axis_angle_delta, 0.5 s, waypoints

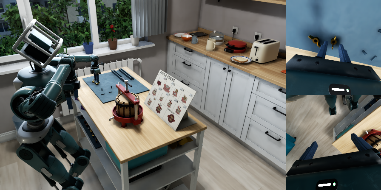R 249 -151 360, -1 0 -100, -1 100 0, 110. L 180 733 56, 0 0 -100, 57 -82 0, 36. Base. Camera 631 -1225 1000, -1 87 -49, 100 1 -1

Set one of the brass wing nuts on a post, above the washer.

right position: 0.0 0.0 0.0
left position: 0.1 -0.2 -2.9
base: 0.0 0.0 0.0
